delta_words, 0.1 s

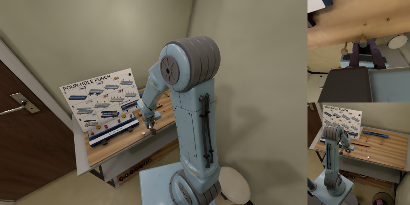R -31 574 367, 0 100 -1, 85 0 52, 24. Head -12 45. Camera 642, 0 71 71, 100 0 0

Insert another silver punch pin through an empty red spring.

R right 1 down 9 tipaway 0 E500500
